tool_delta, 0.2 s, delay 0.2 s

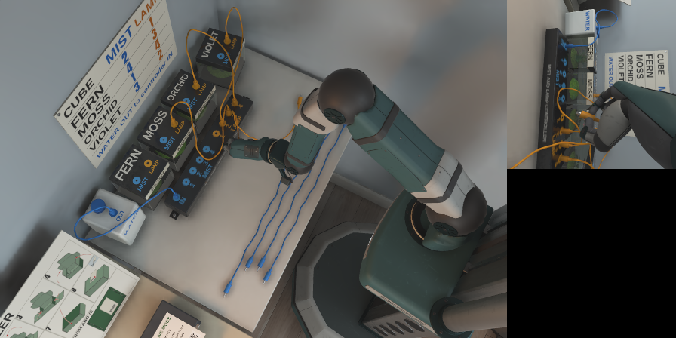R -27 1218 566, -23 70 68, -97 -19 -14, 1, tips 19 34 106, 19 56 108, 6 45 63. Base. Camera 1361, 1 93 37, 100 -2 0

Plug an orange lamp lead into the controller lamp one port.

R474537573500473474499t501516491i502485491m500500500 B500500500
